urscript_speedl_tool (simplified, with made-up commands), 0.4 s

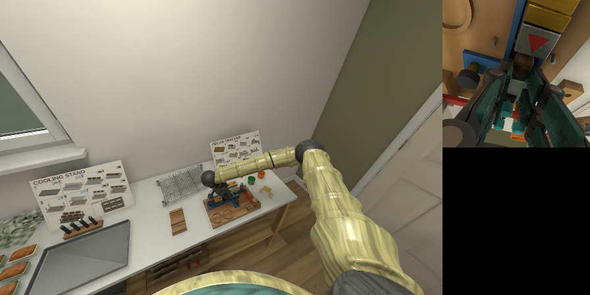R 41 792 568, 45 87 20, -40 0 92, 19. Base. Camera 864, 0 60 80, 100 0 0

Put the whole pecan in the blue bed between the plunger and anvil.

speedl(in_tool([0.000, 0.000, 0.000, 0.00, 0.00, 0.00]), a=5)
rq_move(189)
set_base([0.000, 0.000, 0.000])
